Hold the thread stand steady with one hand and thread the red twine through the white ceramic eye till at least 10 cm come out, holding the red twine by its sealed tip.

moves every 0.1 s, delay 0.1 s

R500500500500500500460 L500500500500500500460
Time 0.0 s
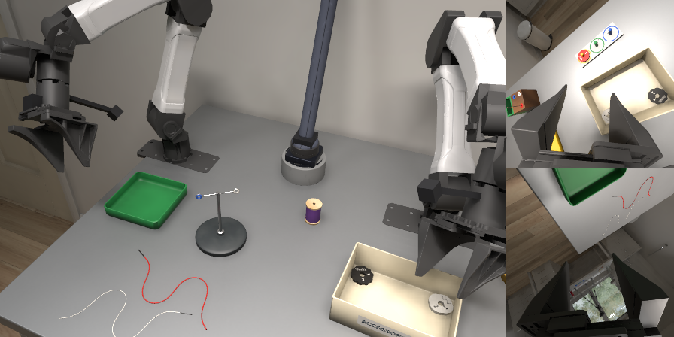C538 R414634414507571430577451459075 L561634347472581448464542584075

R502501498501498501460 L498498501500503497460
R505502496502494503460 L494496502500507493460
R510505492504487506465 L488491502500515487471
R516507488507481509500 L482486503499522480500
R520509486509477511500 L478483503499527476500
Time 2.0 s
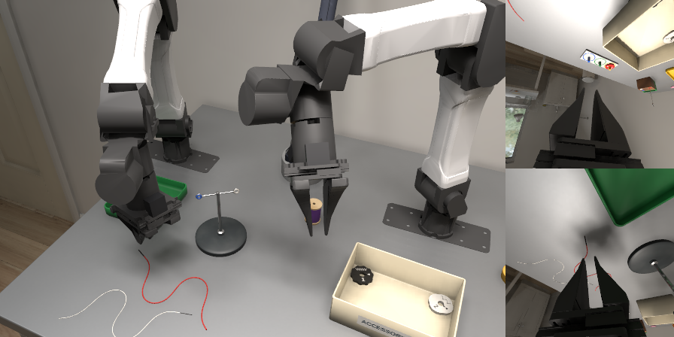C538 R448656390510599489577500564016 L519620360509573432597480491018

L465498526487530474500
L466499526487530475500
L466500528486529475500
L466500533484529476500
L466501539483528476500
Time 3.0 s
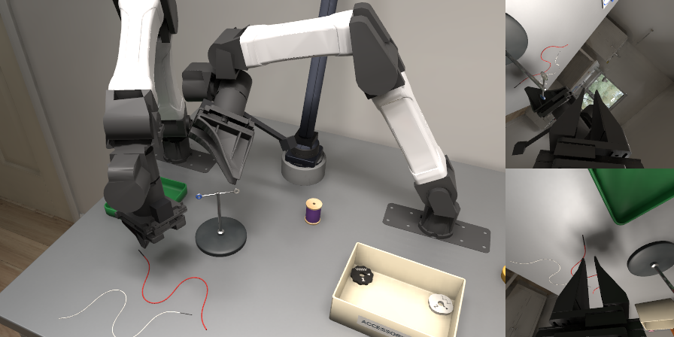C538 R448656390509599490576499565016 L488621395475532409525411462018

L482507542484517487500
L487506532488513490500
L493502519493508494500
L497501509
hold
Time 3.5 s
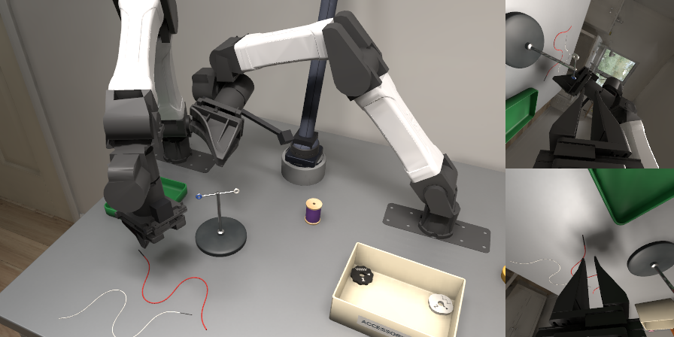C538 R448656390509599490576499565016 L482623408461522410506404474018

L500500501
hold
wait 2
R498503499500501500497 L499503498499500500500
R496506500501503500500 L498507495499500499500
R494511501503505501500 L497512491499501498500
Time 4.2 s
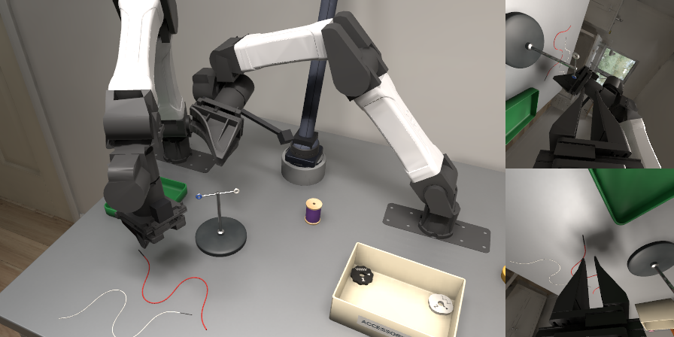C538 R448657390509599490577499564013 L482624408461521410506403475018

R492514502504506501500 L495515488499501498500
R493516502504506500500 L494518487499501498500
R495514502503504500500 L495518487499501498500
R497511501 L496515489499501498500
R499507501 L497510492
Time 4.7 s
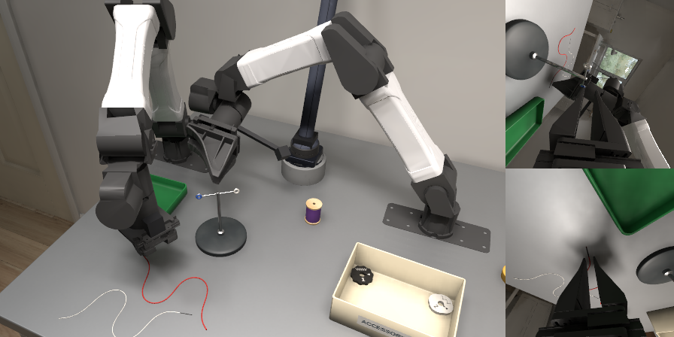C538 R445663391508600495582497558013 L480631402461522411502403476018

R500504500 L498505496
hold
hold
hold
hold
hold
hold
R500503500
R500504500
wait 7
R500500500
R500496500
R500496499
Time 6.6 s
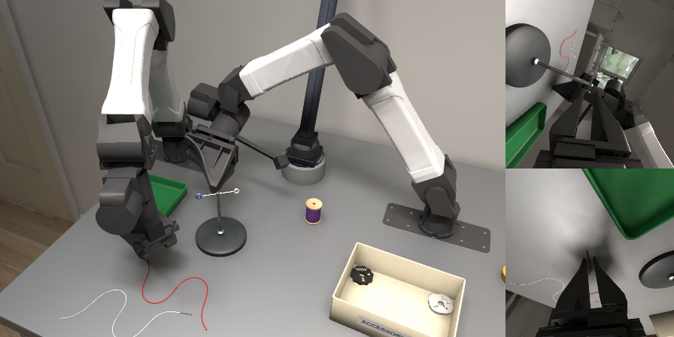C538 R445664391508600495582497558013 L480633401461522411501403476018

R501496497
R501499496
R500502498
R499505499
R500506500
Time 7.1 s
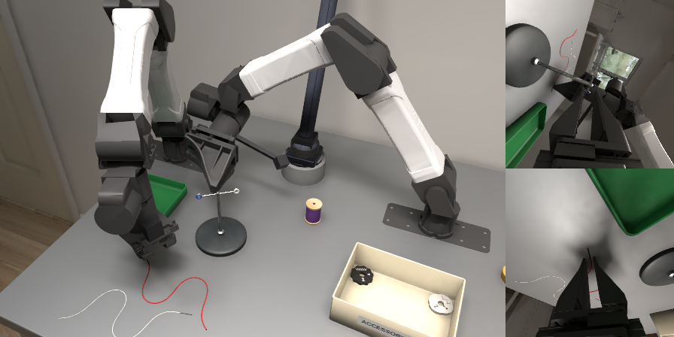C538 R445664390508600495582496558013 L480633401461522411501403476018

R500505500
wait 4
R500504500
hold
hold
R500503500500500500487 L500500499
R500502500 L500501498
L499502497500499501500
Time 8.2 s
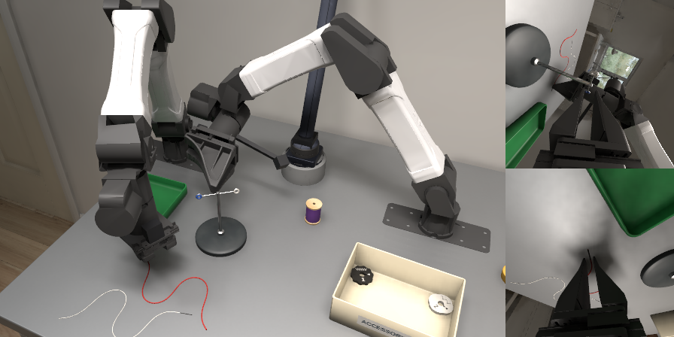C538 R445664391508600495582496558000 L480633401461522411501403476018

L498503496
L497502495
R499501499 L497502494
R501496499 L497501494
R504489499 L497500496500500500497
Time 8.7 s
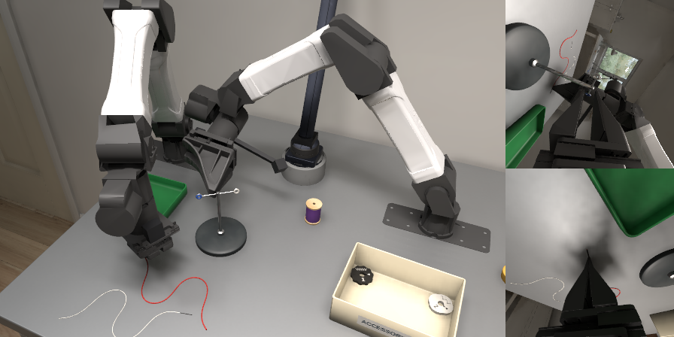C538 R446664391508600495582496558000 L479634398462521410502403476018

R509479498500501500500 L498500498500500500497
R517471497500502499500
R528467495501506496500 L500500500500500500482
R539467494502509494500
R547467492502512491500
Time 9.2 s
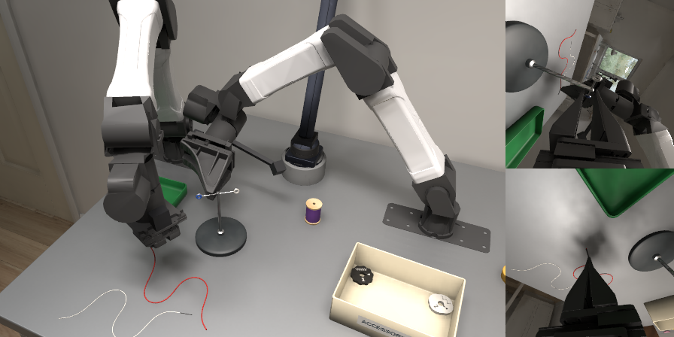C538 R453653389511599495584493554000 L478635398462521410502403476012

R551467492503513490500
R553468492503513489500
R555469494503514489500
R554476499503514489500
R551484503503514490500
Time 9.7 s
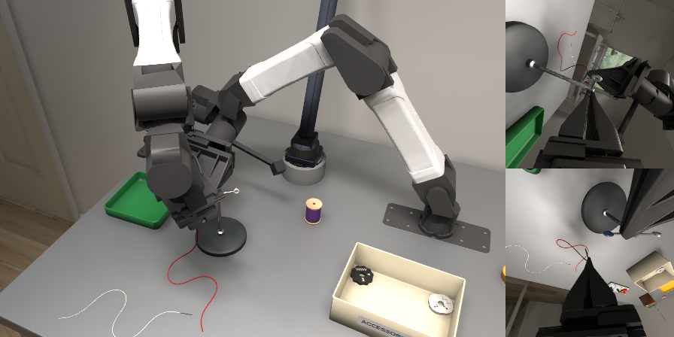C538 R477638385526596495591477535000 L478635398462521410502403476003

R541492506503511491500
R530495506502508493500
R517497504
hold
R502500500500501500500
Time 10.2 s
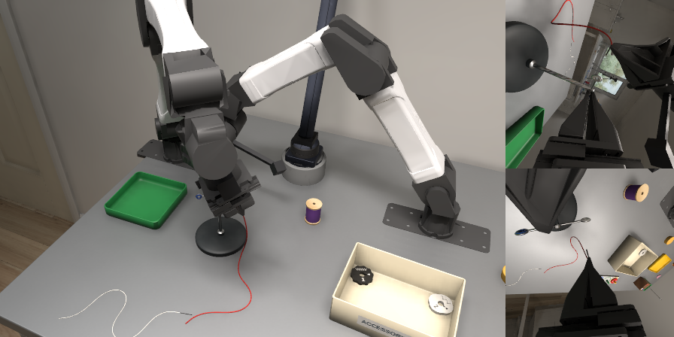C538 R492635387536593494592466522000 L478635398462521410502403476003

hold
hold
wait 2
R498500504502503500500
R496501509505506500500
R495501514507508500500
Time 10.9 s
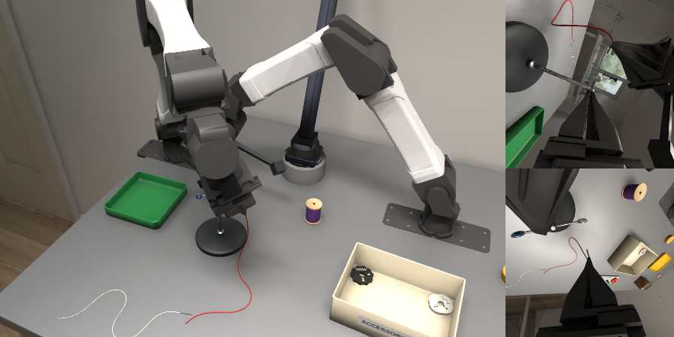C538 R492635388536593495592466519000 L478635398462521410502403476003

R495501516507508501500
R496501516505506501500
R497500514
R498499511
R499499507
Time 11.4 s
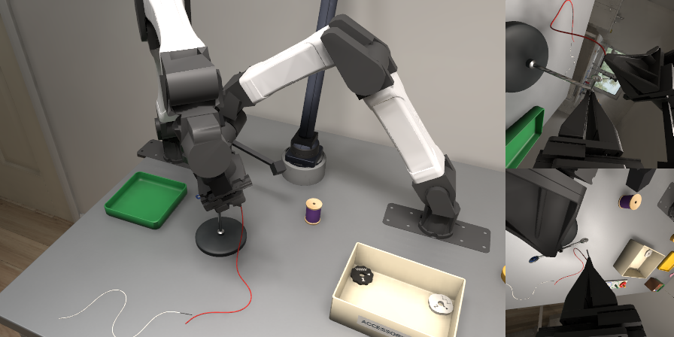C538 R490635395535594499594466508000 L478635398462521410502403476003

R500500504
R500500502
hold
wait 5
R499499501
R499499503
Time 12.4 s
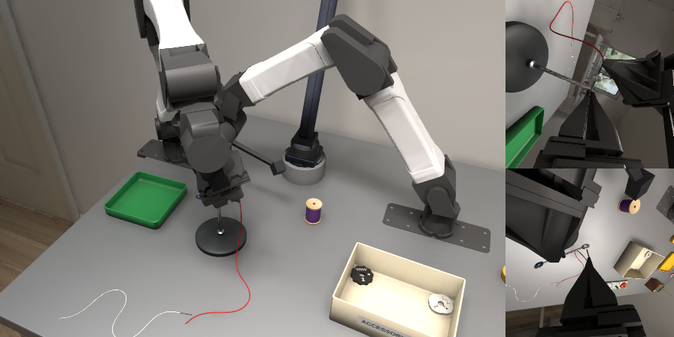C538 R490635397535594499594466508000 L478635398462521410502403476003

R499500505
R498499506
R498499506
R498498507
R498499508
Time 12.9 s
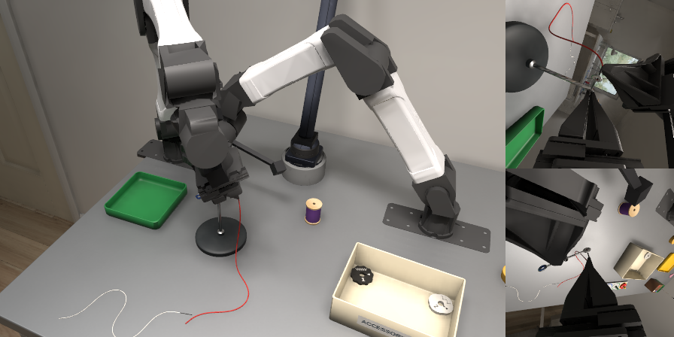C538 R489635399535594499594466508000 L478635398462521410502403476003

R499499507
R500499505
hold
hold
hold
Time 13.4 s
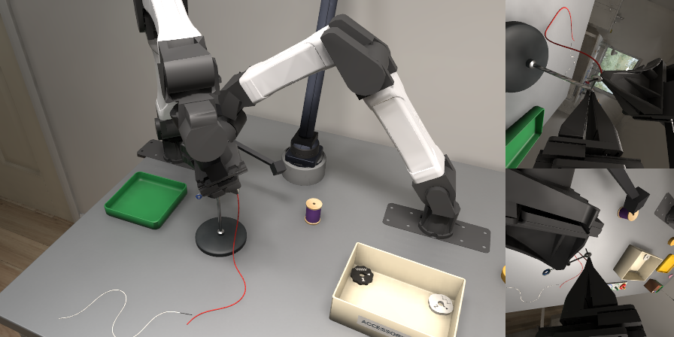C538 R489635401535594499594466508000 L478635398462521410502403476003

hold
hold
hold
hold
R499501502
R499502502
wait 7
L500499500500500500513
hold
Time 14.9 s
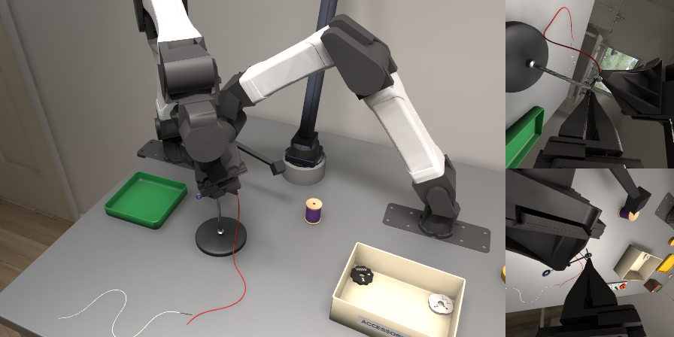C538 R489635401535594498594466508000 L478635398462521410502403476005

hold
hold
L501499501
L502498504
L504498508500501498500
L506498512500503495500
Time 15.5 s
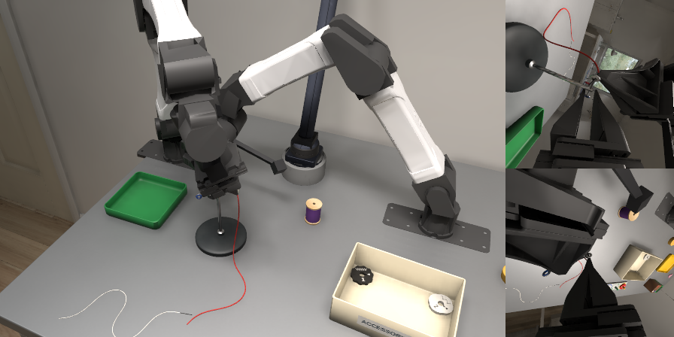C538 R489635401535594498594466508000 L479634399461521410502403476016

L508498514501506491506
L508498512501509487500
L508498511501511485500
L508499511501512483500
L508500510501511483500
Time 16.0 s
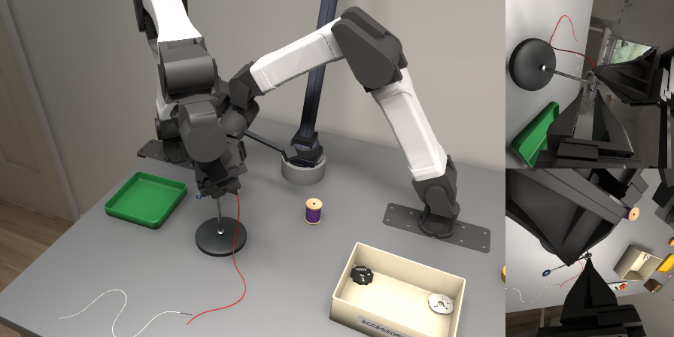C538 R489635401535594498594466508000 L483633405455531416478405477022

L509500509501511482500
L510500507502512482500
L510499505502512483500
L510499503501512483500
L510499502501511483500
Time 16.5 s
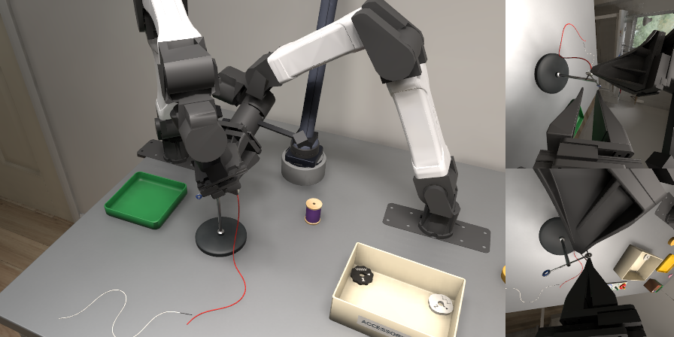C538 R489635401535594498594466508000 L487633408451546426449416482022

L510500501501510485500
L508500501501508489500
L505499501501505492500
hold
hold
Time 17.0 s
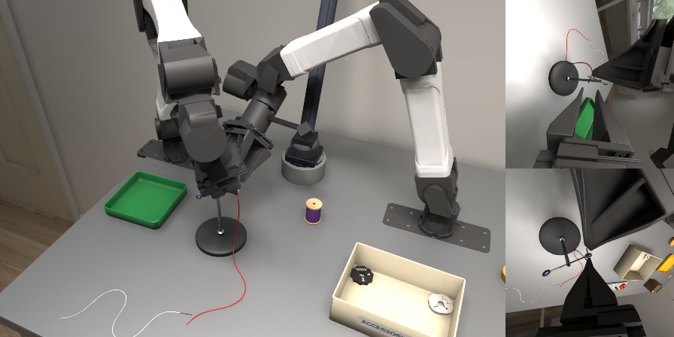C538 R489635401535594498594466508000 L490633408452555432434426487022

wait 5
L500501498500501500500
L500502495499501501500
L499504493
L497504490499500501494
L496504490499500501500
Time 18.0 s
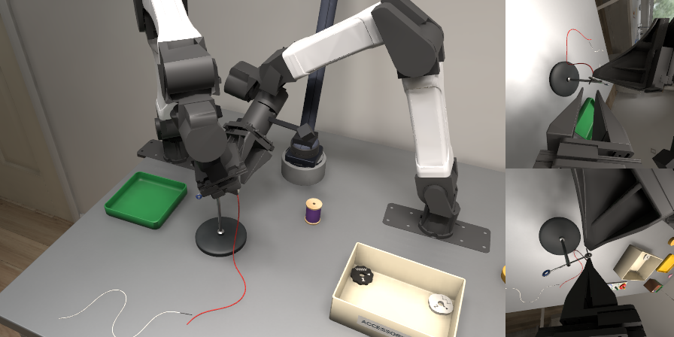C538 R489635401535594498594466508000 L490634406451554432434426488021

L496504492
L497503495
L498502496
hold
L499500499
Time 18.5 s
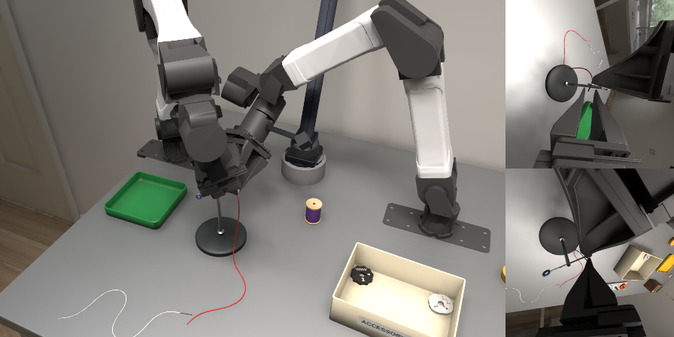C538 R489635401535594498594466508000 L489636403451554431435425488016

hold
L499500500500500500484
hold
L500500500
hold
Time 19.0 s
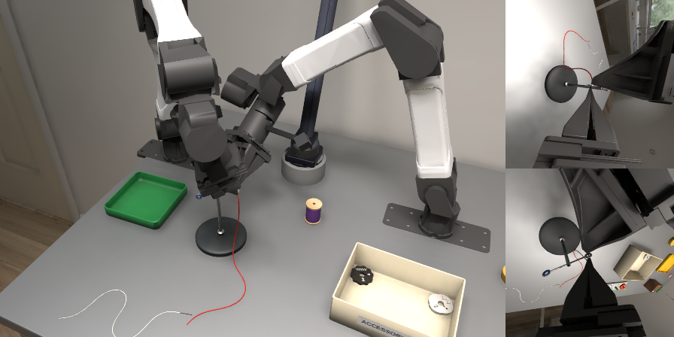C538 R489635401535594498594466508000 L489636403451553431435425489000

hold
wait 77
R499500502501500500514
R500500502
hold
hold
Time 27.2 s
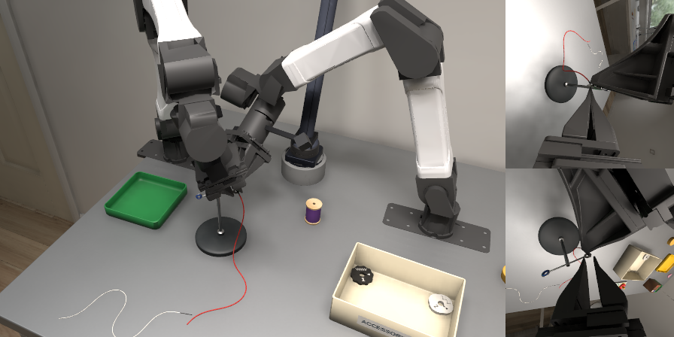C538 R489635401535594498593465508014 L489636403451553431435425489000

hold
R499500501
hold
R498496498
R497492495501501500510
R495489495504506500500
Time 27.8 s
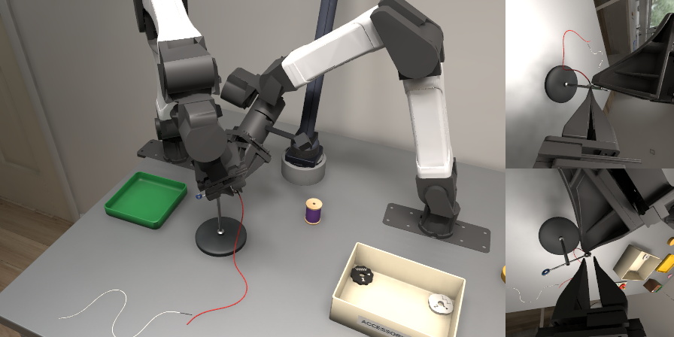C538 R488634400535594498594465507024 L489636403451553431435425489000

R493488496507512500500
R493490499510520500500
R493493501513526500500
R492496503515529500500
R492496503515531500500
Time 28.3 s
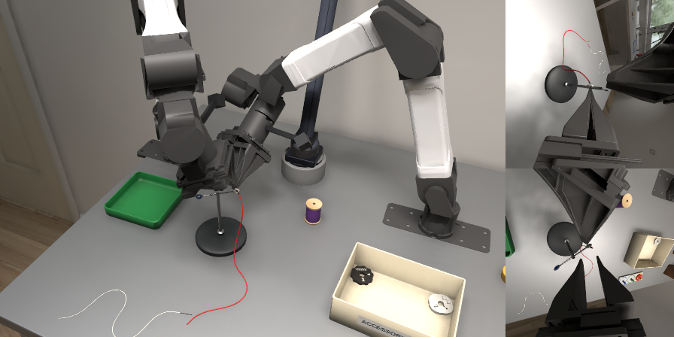C538 R485630399535594502591467477024 L489636403451553431435425489000

R493497503515531500500
R493497503515532500500
R493498503515531500500
R493499503516531500500
R493500503516531500500
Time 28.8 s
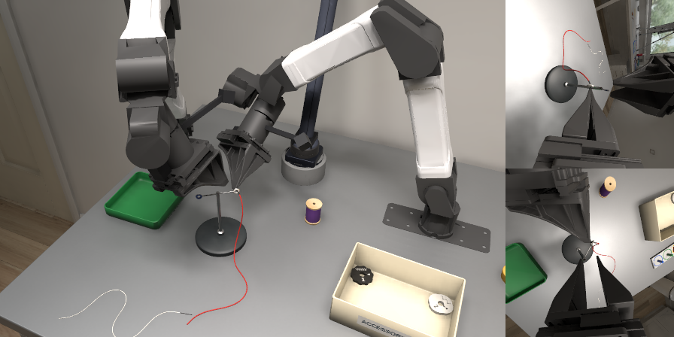C538 R482629401537593507567479429024 L489636403451553431435425489000

R492501504516532500500
R492502503515531500500
R493502503514530500500
R494501502512524500500
R496500502509518500500
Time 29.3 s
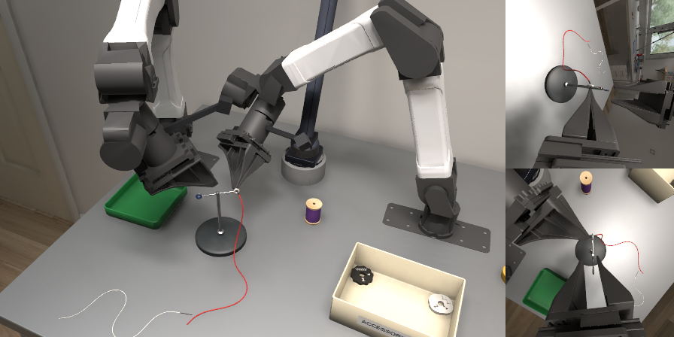C538 R478630402541591510521502402024 L489636403451553431435425489000

R498500501505510500500
hold
hold
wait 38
R502501500
R504504499
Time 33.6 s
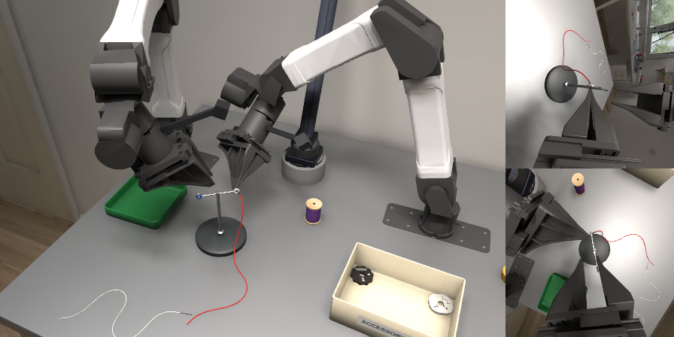C538 R478630402542590511513506401024 L489636403451553431435425489000

R506508498
R507511497501501499494
R507512498
R506511499
R505509500500500500500
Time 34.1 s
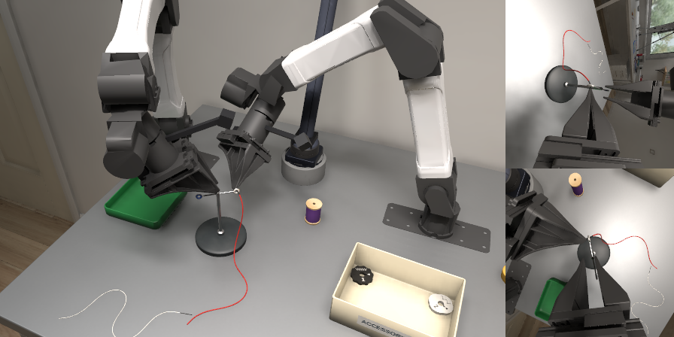C538 R480635402542590511512507401018 L489636403451553431435425489000

R503507500
R502504500
hold
hold
R500500500500500500482
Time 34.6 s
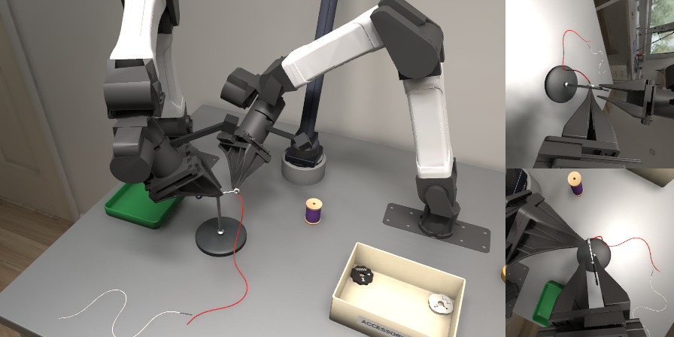C538 R481636402542590511512507401018 L489636403451553431435425489000

hold
R500501501
hold
hold
hold
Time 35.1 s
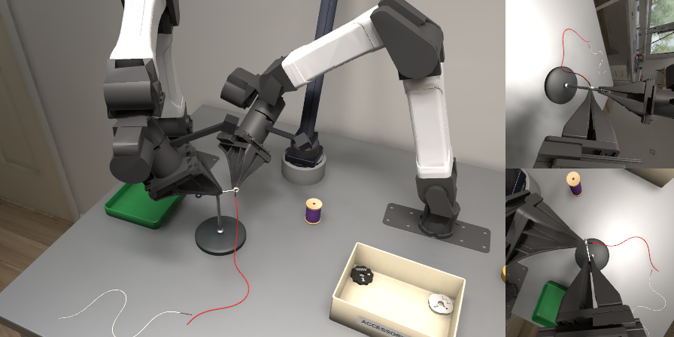C538 R481636401542590511512506401005 L489636403451553431435425489000

hold
L499500503501500500500
L499501506502500500500
L498501511504501500500
L497501516506502499500
L496503519508502499500
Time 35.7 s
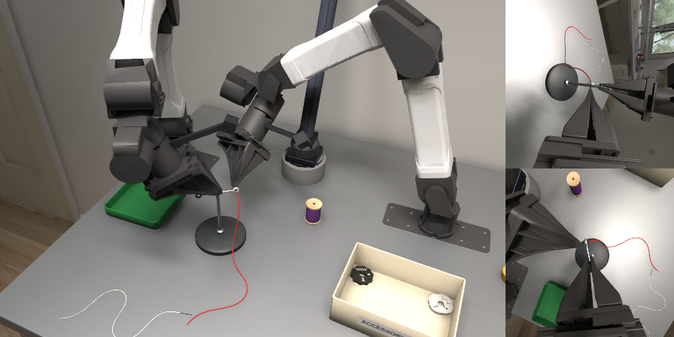C538 R481636401542590511512506401005 L488636407450556434434426486000

L496506519511502499500
L496509519514503499500
L496511519517504498500
L496512518518505498500
L496513519519505498500
